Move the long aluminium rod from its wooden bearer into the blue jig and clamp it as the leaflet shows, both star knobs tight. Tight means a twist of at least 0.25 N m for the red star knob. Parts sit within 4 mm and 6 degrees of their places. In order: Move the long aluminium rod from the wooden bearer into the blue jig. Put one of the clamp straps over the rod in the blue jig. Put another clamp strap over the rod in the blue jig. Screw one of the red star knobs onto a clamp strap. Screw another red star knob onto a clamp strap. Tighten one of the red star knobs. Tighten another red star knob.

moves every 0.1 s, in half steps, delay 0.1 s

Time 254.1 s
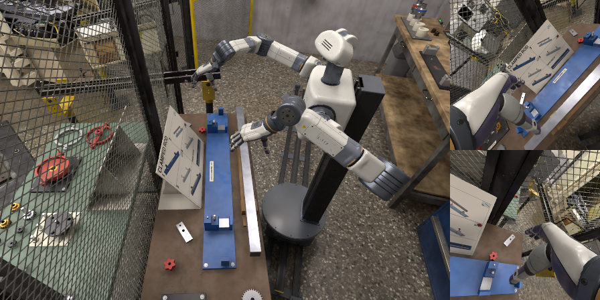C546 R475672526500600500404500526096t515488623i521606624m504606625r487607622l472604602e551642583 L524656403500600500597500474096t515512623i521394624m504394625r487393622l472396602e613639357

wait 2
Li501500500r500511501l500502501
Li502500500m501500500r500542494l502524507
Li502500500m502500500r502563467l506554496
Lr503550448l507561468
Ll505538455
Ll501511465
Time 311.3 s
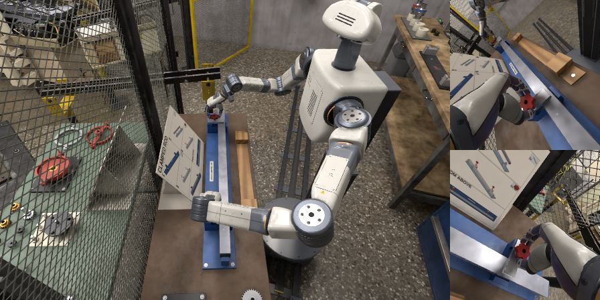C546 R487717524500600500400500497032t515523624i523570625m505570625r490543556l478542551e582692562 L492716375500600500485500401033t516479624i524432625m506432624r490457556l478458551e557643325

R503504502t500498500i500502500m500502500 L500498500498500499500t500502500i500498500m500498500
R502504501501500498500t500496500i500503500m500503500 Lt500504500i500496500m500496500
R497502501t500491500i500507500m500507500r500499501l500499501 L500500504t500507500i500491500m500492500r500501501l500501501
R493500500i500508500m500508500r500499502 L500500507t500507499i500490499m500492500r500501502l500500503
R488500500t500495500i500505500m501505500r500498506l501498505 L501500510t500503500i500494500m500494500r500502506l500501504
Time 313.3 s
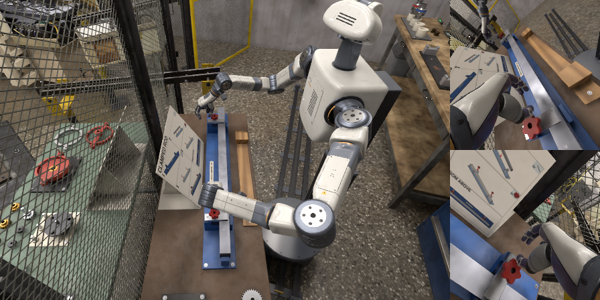C546 R475716525500600500402500481035t515529622i523579625m506580625r490540566l479540559e572689561 L495716386500600500502500400038t518474623i524421626m506421625r490460566l478461560e559643324

R539506498500490500500t499483502 L493500465500490500500t497511501e512490491
R536504484500490500500t503485501 L481502467499490502500t494513501
R527502472500490500500t506490501 L466502474499490502500t492513501
R513502464500490500500t507494500 L457502485500490500500t489510500
R496504465501490498500t505502500 L454502502502490501500t487505499
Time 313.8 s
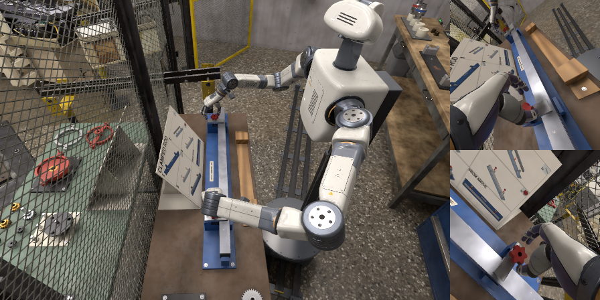C546 R484717524500600500404500472055t510509624i523579625m506580625r490540566l479540559e579687565 L494717379501600500511500401051t523486625i524421626m506421625r490460566l478461560e562642323

R484502469499490497500t503506500 L460500520502490501500t489499499
R474500477498490499500t503510500 L475500532500492500500t492494499
R468500487499492502500t501511500 L489498536500492500500t497491500
R467500500499490502500t499512500 L503498537500490500500t501489500
R467500515499490502500t496513500 L515500533500490500500t506487501
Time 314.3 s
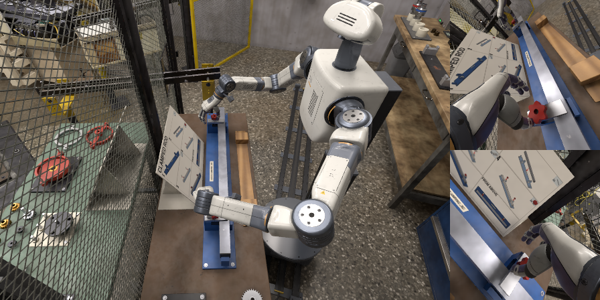C546 R480718516501600500407501464058t520507624i523579625m506580625r490540566l479540559e574689562 L486717382501600500519500402060t505496623i524421626m506421625r490460566l478461560e557644325

R475500529502490501500t492511499 L526500526500490500500t511487501
R486502541502490501500t489505499 L536500513498490499500t515490502
R506502544500490500500t488498500 L540502497498488499500t516497502
R520502536500490500500t489490501 L534504479500488500500t515505502
R531504522500490500500t493485502 L521504466500488500500t511509501e529488483
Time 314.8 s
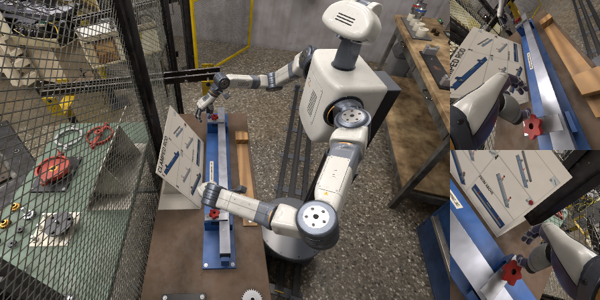C546 R475717522500600500410500456034t515530622i523579625m506580625r490540566l479540559e570686564 L491716387500600500527500404038t512473623i524421626m506421625r490460566l478461560e561642323

R538506507500490500500t499483502 L505504458500490500500t506512501e519488488
R538504493500490500500t503484501 L488502462500490500500t500512501
R533502481500490500500t507488501 L475502468500490500500t496511501
R521500470500490500500t509493501 L465502481502490501500t495509501
R511502464500490500500t510498501 L460502492502490501500t493505500
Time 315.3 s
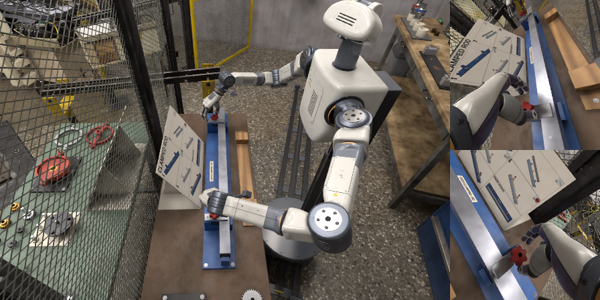C546 R483718523500600500415500448055t507510624i523579625m506580625r490540566l479540559e577684568 L492717379501600500536499407050t525486624i524421626m506421625r490460566l478461560e565640321

R494502464500490500500t507503500 L460502508500490500500t492500500
R481502470498490499500t502506500 L464500520499492502500t491495500
R471502482498490499500t499508500 L475500532499492502500t490489500
R466502493500490500500t498511500 L489500540502490501500t492483500
R467502508500492500500t495512500 L507500542502490501500t499481500
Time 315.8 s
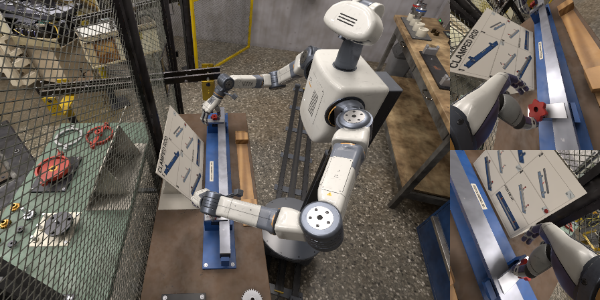C546 R482718514501600500420500440058t519506624i523579625m506580625r490540566l479540559e573685565 L484717380500600499544499410064t512500624i524421626m506421625r490460566l478461560e561642323

R469502523500490500500t492510499 L520500536500490500500t507481500
R480502537500490500500t489505499 L532500525499490497500t514485501
R494502543501490503500t488499500 L540502511499490497500t515493501
R514504542502490501500t490491501 L540504489500488500500t514502502
R528506531500488500500t494486501 L529504473500488500500t511508502
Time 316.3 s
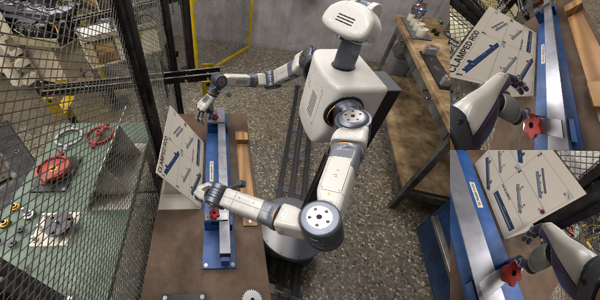C546 R476717518500600500424500434036t515528622i523579625m506580625r490540566l479540559e568683565 L488717386500600500551500414036t510472622i524421626m506421625r490460566l478461560e562640322

R536506518498488499500t500484502 L514504462500488500500t507512502
R537504504500490500500t504485501 L499504460500490500500t502514502
R537502490501492498500t507489501 L486504463500490500500t497515502e504492498
R531500477500492500500t509494501 L472504469500490500500t495513501
R518500467500490500500t510499501 L462502481500490500500t493509500
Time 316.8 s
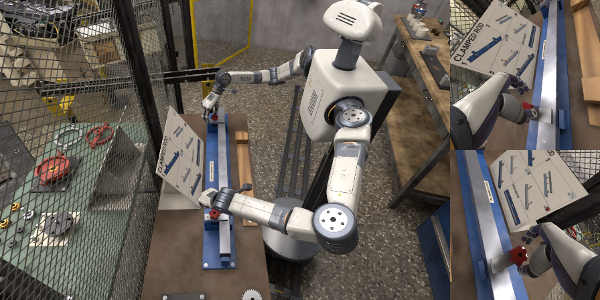C546 R484718522500600500431500428055t507510624i523579625m506580625r490540566l479540559e574681570 L491717379501600500559499419047t526483624i524421626m506421625r490460566l478461560e568639319

R506502464500490500500t509503501 L458502495502490501500t492502500
R490502468500490500500t504506500 L462500512501490503500t490497500
R478502475498490499500t501506500 L468500525499492502500t489490500
R469502485498490499500t499509500 L481500535500492500500t491484500
R464502497500490500500t496510500 L492500542502490501500t498481500
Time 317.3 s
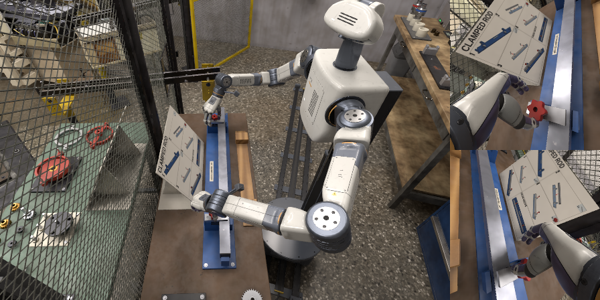C546 R485718514500600500438500422058t520507625i523579625m506580625r490540566l479540559e571683567 L484718378500600500566499425065t512501624i524421626m506421625r490460566l478461560e563639321

R467502515500490500500t493509500 L509500539500490500500t506481500
R473502528500490500500 L524500534500490500500t514483501
R486504541500490500500t488499500 L537502520501488498500t515490501
R500504545500490500500t488492500 L541504502501488498500t515501502
R517506541502490501500t491486500 L535504482500488500500t512508502
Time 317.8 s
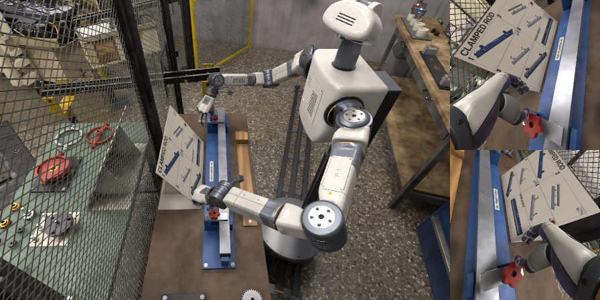C546 R478718515501600499444500417036t519528623i523579625m506580625r490540566l479540559e565682565 L485717385500600500571500430035t508471622i524421626m506421625r490460566l478461560e563639321

R530506531500490500500t497481501 L525504468498488499500t509513503
R538504514500490500500t503482501 L510504461498490499500t504515502
R540502504500490500500t507487501 L500504458500490500500t498516502
R532500508t509493501 L505504461t495513501
R522500518t509499501 L515502469t494510501
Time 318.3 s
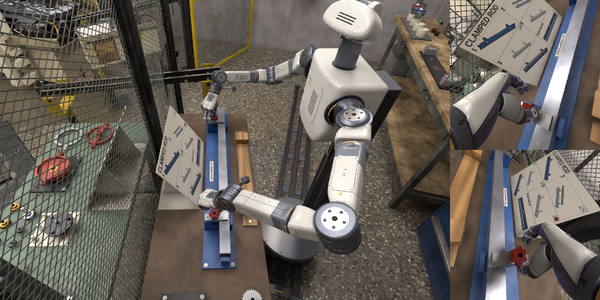C546 R484718522500600500452500412056t507508623i523579625m506580625r490540566l479540559e570680569 L490717379501600500578500437047t527483624i524421626m506421625r490460566l478461560e569638318

R510500518t504505501 L512500484t492505500
Rt501507500 Lt494498500
Rt500506500 Lt495495500
Lt498495500
hold
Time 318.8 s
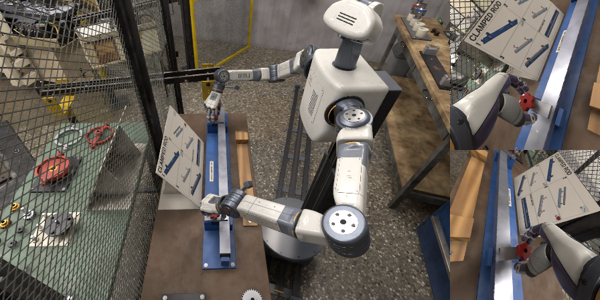C546 R487718524500600500453500412052t515513624i523579625m506580625r490540566l479540559e573678571 L492718375500600500578500438053t516489625i524421626m506421625r490460566l478461560e573637317

R500500500500512500500t500504500i500498500m500498500 L501500498500504500500t500495500i500503500m500503501
R500500500500534500500t501518498i500491499m500491498r500500498l500500499 L500500500500512500500
R500500500500538500500t500504500i500495500m500495500r500500501l500499500 L500500500500514500500t499495500i500506500m500505500
R500500500500522500500t500503500i500496500m500496500r500500501 Lt499495500i500506500m500506500
Rt500503500r500500501 Lt500495500i500506500m500506500
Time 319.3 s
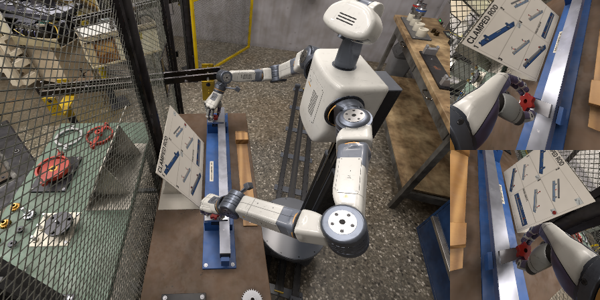C546 R487718524500600500438500421036t515523624i524574625m506574625r490540565l479539559e576679572 L492718375500600500574500433044t515483625i524424626m506424626r490460566l478461560e572637317

Rt502522495i499490498m499490497r500501498l500501498 Lt500495500i500506500m500506500
Rt504536486i498482495m499483493r500500497l501500497 Lt500495499i500501499m500501499
Rt504540483i498479494m499480492r500500497l501500497 Lt501491498i499506499m500505498r500500499
Rt504540482i498477494m499479492r500500497l501500498 Lt502474492i498514496m500513495r500500498l501500498
Rr500500497l500500498 L500500500t504460484i497522493m499521492r500500497
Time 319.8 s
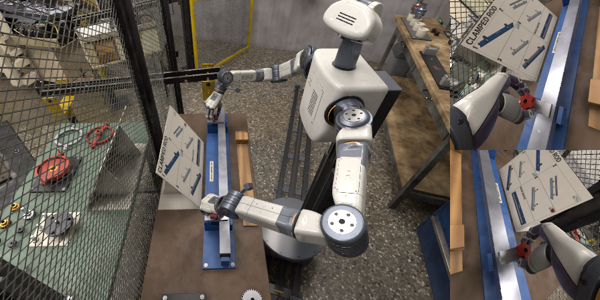C546 R487718524500600500436500423032t516526624i523572625m506573624r491540563l479539557e576679572 L492718375500600500574500432035t515478625i524428626m506428625r490460566l478461560e572637317

Rm500479492r500500497l500500498 Lt505457481i497524492m499522491r500500497l501500497
Rr500500497l500500498e495474520 Li497524492m499523491r500500497
Re489450536 Lr500500497l501500497e497494501
Rr499501497l500501498e488442538 Lr500500497
Re488446530 Lr500500497l500500498
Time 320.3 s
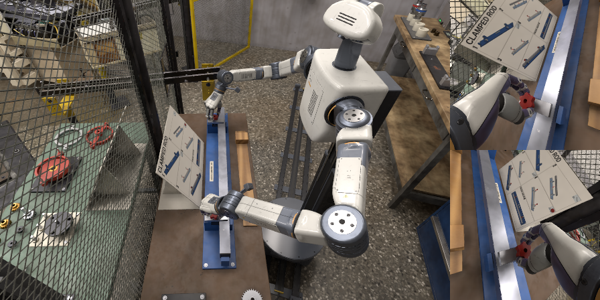C546 R487718524500600500436500423032t516525624i524572625m507572625r491540559l479539554e575674576 L492718375500600500574500432032t515476624i524430625m507429625r490460562l479461556e572637317

Re486448527 Lr500500497l500500498
Ri497478493r500501499l500501499e486452522
Re486454519 Lr499499498l500499498
Re486458515
R500500500500504500500r500501499l500501499e489458514 L500500500500504500500
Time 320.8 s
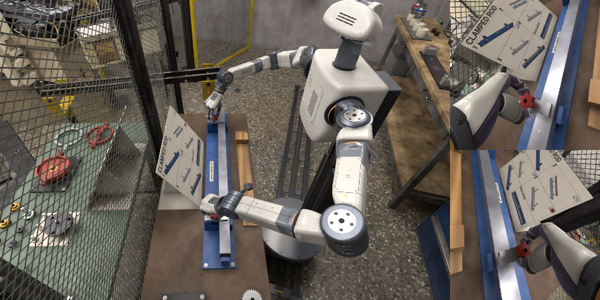C546 R487718524500600500436500423032t515525624i523572625m507572625r490541557l478541551e572661583 L492718375500600500574500433032t515476624i524430625m507430625r491460558l479460553e572636317

R500500500500524500500 L500500500500524500500r500498499l500499499
R500500500500544500500 L500500500500546500500
R500500500500556500500 L500500500500556500500
R499500502500558500500 L500500500500560500500
R501500503500558500500 L500500500500560500500r500499499l500499499
